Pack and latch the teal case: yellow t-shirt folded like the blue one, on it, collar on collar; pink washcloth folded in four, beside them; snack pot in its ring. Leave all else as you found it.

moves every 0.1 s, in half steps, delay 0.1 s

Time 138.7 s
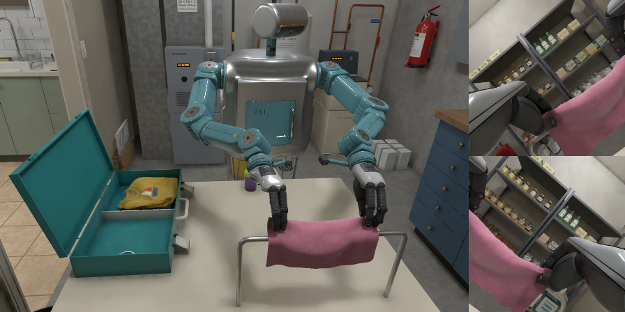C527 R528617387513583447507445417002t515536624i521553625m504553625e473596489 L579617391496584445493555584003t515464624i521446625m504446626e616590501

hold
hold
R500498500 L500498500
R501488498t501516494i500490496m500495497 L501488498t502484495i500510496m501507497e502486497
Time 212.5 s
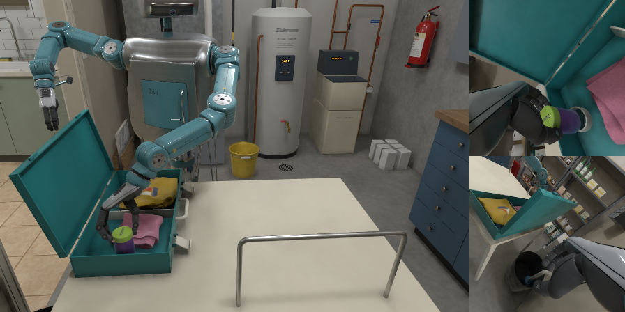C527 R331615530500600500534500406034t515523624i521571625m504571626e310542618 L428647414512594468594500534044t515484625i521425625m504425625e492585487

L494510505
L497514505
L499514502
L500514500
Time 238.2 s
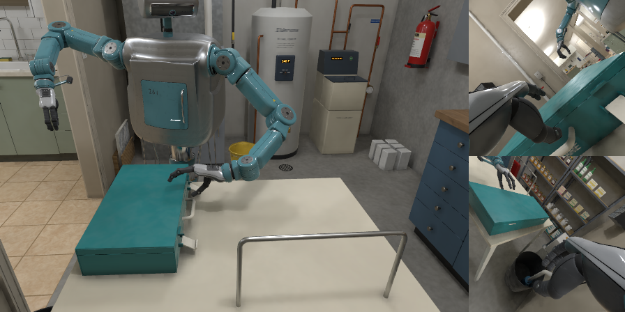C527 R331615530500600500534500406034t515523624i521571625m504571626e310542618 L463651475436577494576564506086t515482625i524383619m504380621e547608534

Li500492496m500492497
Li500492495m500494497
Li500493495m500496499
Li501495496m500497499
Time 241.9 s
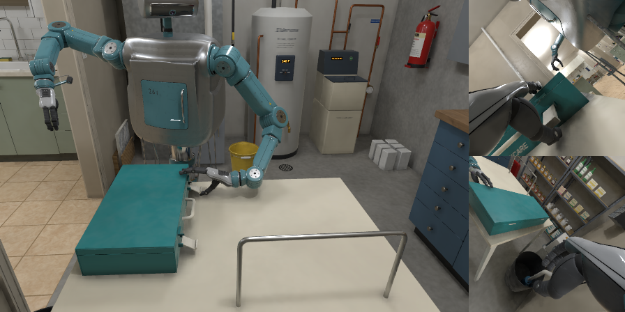C527 R331615530500600500534500406034t515523624i521571625m504571626e310542618 L467667503424564493564577506096t515482625i525367608m504361614e543617558

L502494501
L504490501
L504488501
L503488499
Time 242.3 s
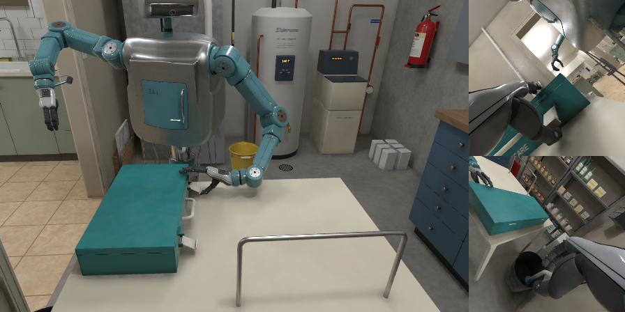C527 R331615530500600500534500406034t515523624i521571625m504571626e310542618 L468666503424564493564577506096t515483625i525367608m504361614e544616558

L503486499
L502486501
L500488500e511490498
L500488500
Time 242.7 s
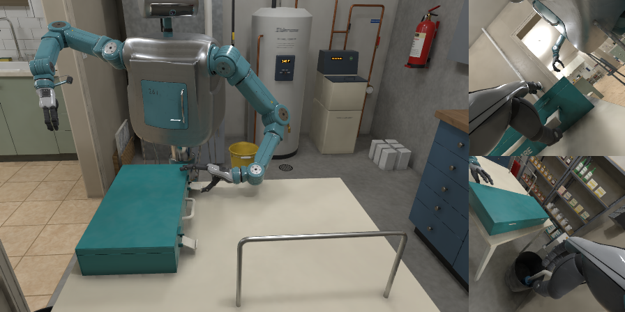C527 R331615530500600500534500406034t515523624i521571625m504571626e310542618 L468663503424564493564576506096t515483625i525367608m504361614e546615559

L498488499
L497488501
L497486501499500497500
L497484501
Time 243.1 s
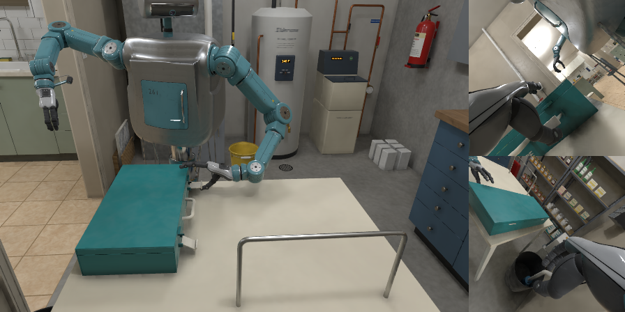C527 R331615530500600500534500406034t515523624i521571625m504571626e310542618 L468661503424564493564576506096t515483625i525367608m504361614e548613558

L496484499501500496500
L496484499501500496500
L496484499501500496500
L496486499501500496500
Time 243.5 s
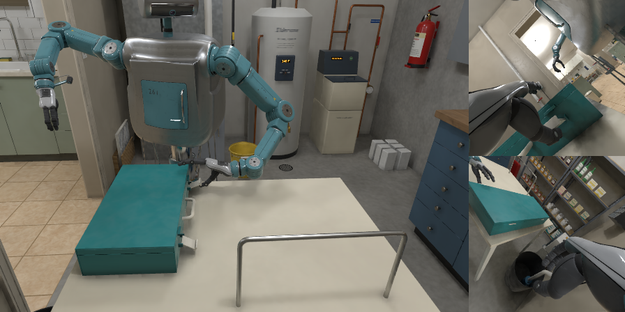C527 R331615530500600500534500406034t515523624i521571625m504571626e310542618 L467657503426567494567574506096t515483625i525367608m504361614e550611558

L493488500501500496500
L493488500501500496500
L493488500501500496500
L494490498501500496500
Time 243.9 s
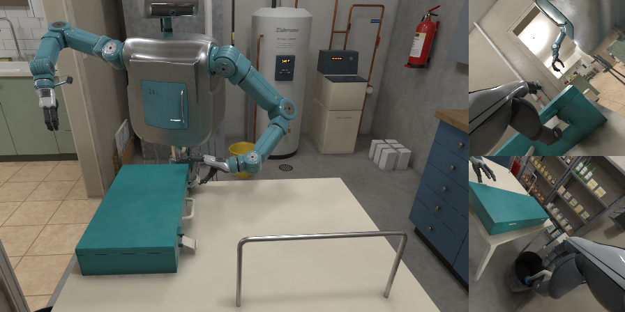C527 R331615530500600500534500406034t515523624i521571625m504571626e310542618 L466654503429570494570572506096t515483625i525367608m504361614e552608557

L493488500499500497500
L491488499501500496500
L488490499501500496500
L488490499501500496500
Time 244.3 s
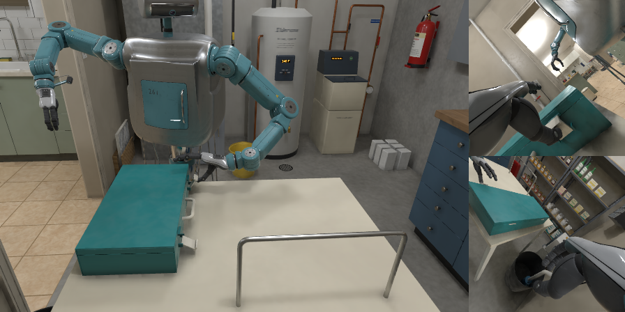C527 R331615530500600500534500406034t515523624i521571625m504571626e310542618 L464652503431572494572569507096t515483625i525367608m504361614e554607556

L488492499499500494500
L488492499
L489494498499500497500
L491494499501500496500e505492486
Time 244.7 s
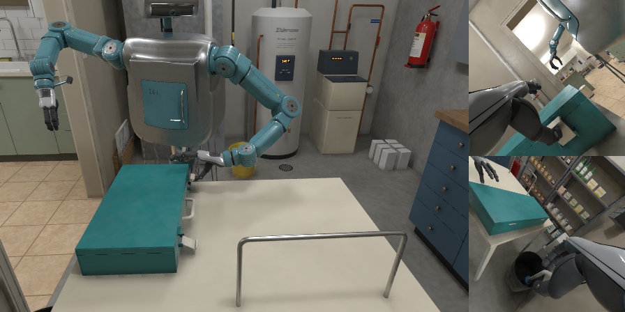C527 R331615530500600500534500406034t515523624i521571625m504571626e310542618 L462651502433574494574567506096t515483625i525367608m504361614e554606554

L490496500e506490485
L491496499499500497500e503494488
L490498500501500498500
L491498499501500498500
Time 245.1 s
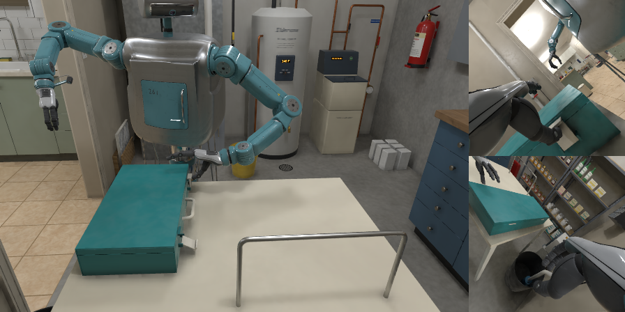C527 R331615530500600500534500406034t515523624i521571625m504571626e310542618 L460650502435576494576565506096t515483625i525367608m504361614e555604551

L493498500
hold
hold
hold
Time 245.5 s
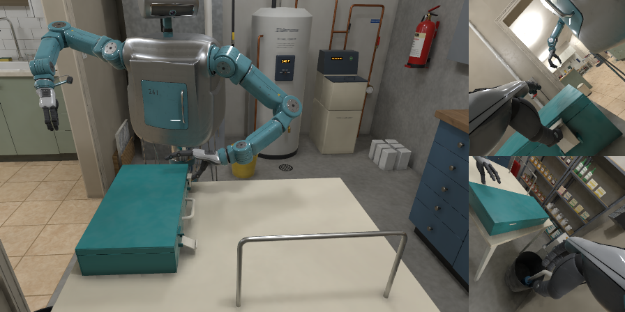C527 R331615530500600500534500406034t515523624i521571625m504571626e310542618 L459650502436576495576564507096t515485625i525367608m504361614e555604551

L497502498
L494504498
L493506500
L493504500
hold
